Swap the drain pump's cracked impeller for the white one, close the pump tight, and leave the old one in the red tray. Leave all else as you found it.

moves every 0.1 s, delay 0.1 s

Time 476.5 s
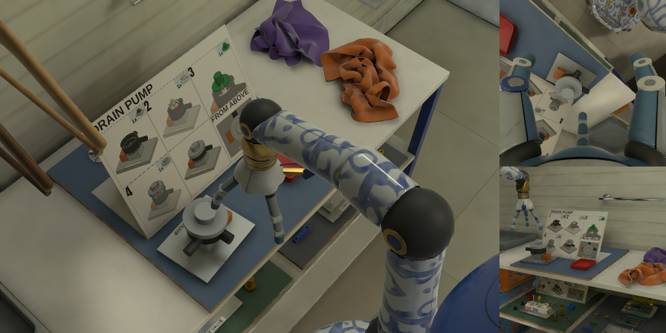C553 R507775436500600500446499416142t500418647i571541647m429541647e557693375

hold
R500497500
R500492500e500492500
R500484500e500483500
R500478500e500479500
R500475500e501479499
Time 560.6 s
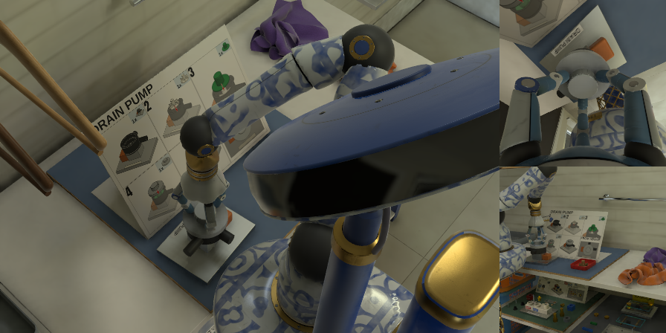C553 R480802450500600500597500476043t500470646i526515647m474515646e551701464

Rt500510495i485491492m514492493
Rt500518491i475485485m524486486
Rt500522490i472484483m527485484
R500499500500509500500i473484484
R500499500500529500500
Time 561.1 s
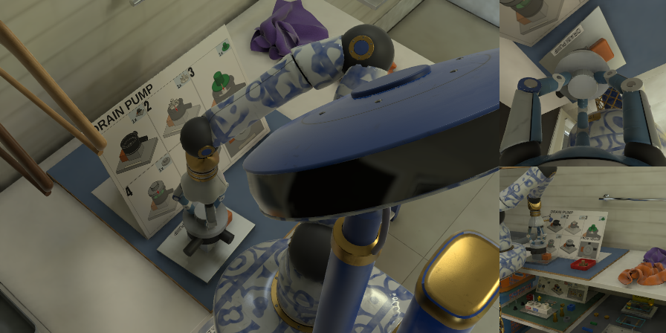C553 R480802450500600501597501475038t500472645i524513646m477513645e551701464

R500499500500545500500i473485485e493484489
R500499500500551500500m525485486
R500499500500552500500
R500499500500552500500
R500499500500551500500
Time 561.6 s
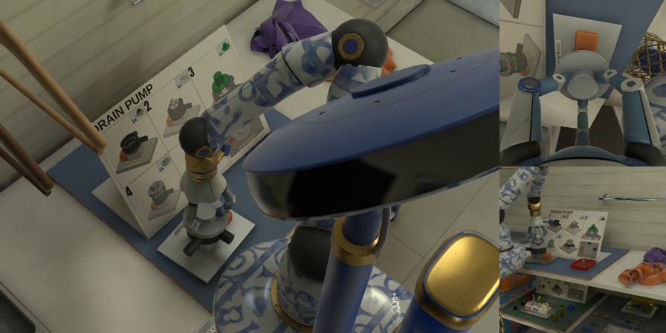C553 R480802450500600501543500410038t500472645i524513646m477513645e546693458

R500499500500551500500
R500499500500551500500
R501499500500552500500e488486481
R501499500500552500500
R501499500500551500500
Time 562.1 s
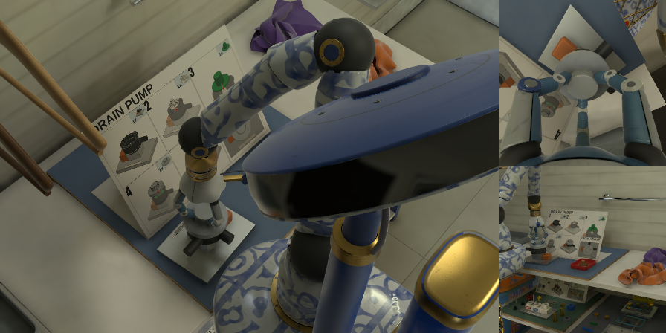C553 R480802450501600500448500415038t500473645i523513646m477513645e538683448

R501499500500551500500
R501499500500552500500
R501499500500552500500e489491484
R501498500500551500500
R501499500500551500500
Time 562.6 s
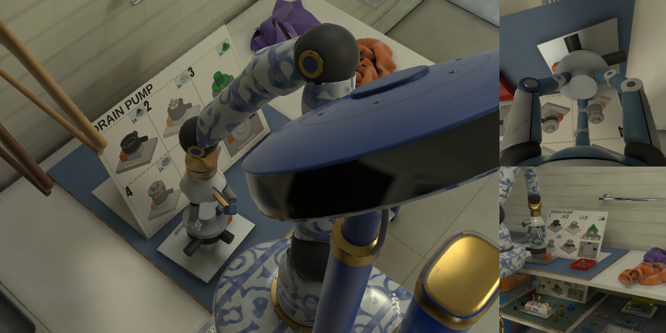C553 R480802450500600500400500497038t500473645i523514646m477514645e530677438

R500499499500551500500
R501498499500551500500
R501499500500551500500e493496490
R500499499500551500500
R500498500500551500500
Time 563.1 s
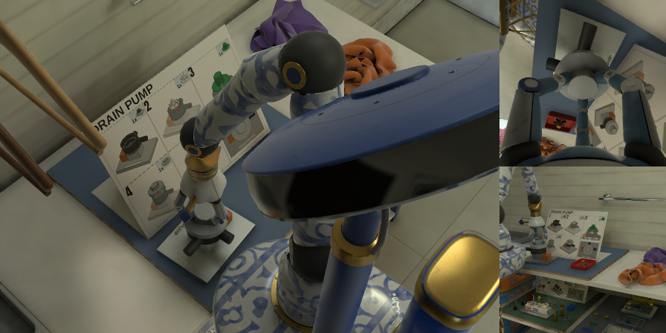C553 R480803450500600499443500582038t500473645i523514646m477514645e524674431

R501498500500551500500
R500499499500552500500
R500499499500552500500
R500498500500551500500
R500498500500546500500e497499495
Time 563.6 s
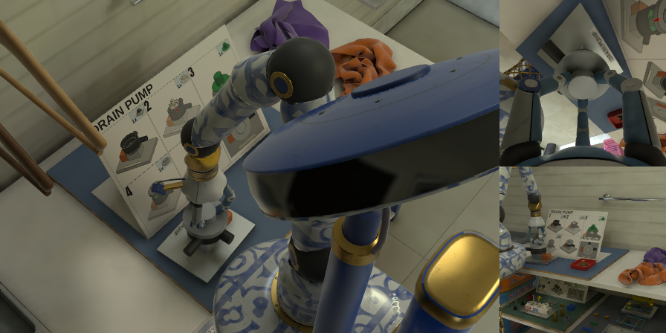C553 R480803450499600499538501593038t500473645i524514646m477514645e520673426

R500498500500533500500
R500498500500522500500
R500498499501518500500
R500498500501517500500
R500498500500517500500
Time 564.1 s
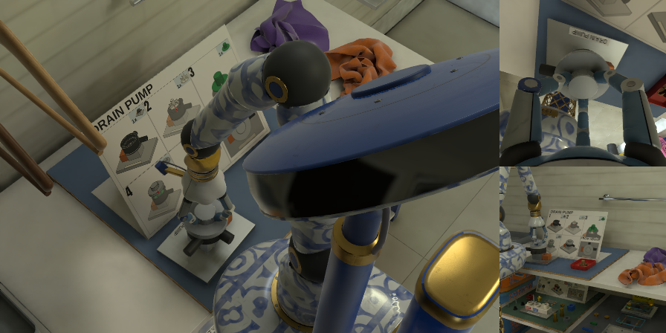C553 R480803450499600500580500560038t500473645i524513646m478514645e518673424

R500498500500518500500
R500498500500518500500t500520491i471487484m524483485
R500498500500518500500
R500498501500519500500
R500498501500517500500i469488483m522481485
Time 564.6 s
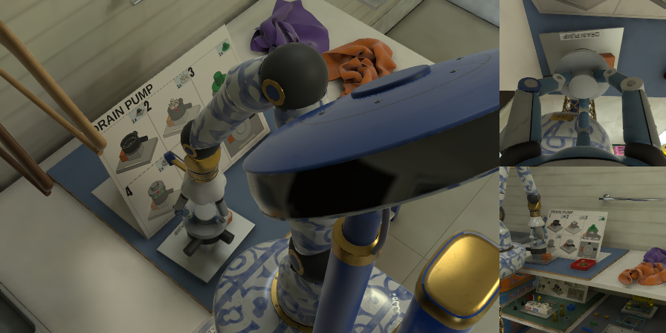C553 R480803450499600500595500530038t500473645i525512646m479515645e517672423

R500498501500512500500
R500498501500508500500i468490484m521480486
R500498501500507500500
R500500500500500500500i466493484m519478486
hold
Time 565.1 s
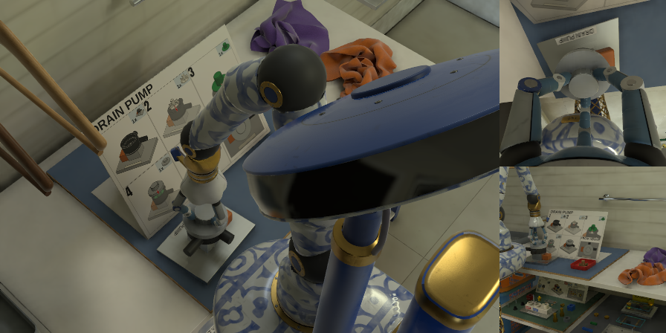C553 R480803450499600501599500515038t500473645i527510646m481517645e516672422

Ri465494483m518476486
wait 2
Rt501517493i469494486m516479488
Rt500507497i487496496m507492496
Rt500499500i500500501m500500501
Rt500499500i501501500m499500500
Rt500499500i501501500m498500500
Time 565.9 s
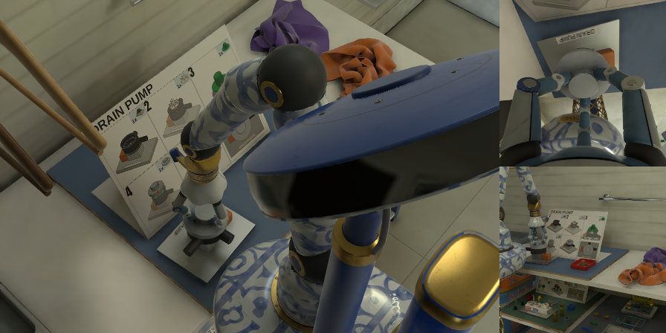C553 R480803450499600501598501518041t500471645i528510647m480517646e516672422

Rt500498500i501502500m498500500
Rt500496500i503503500m495501500
Rt500494500i503505500m492501500
Rt500495501i502505500m492501501
Rt500498501m494500501
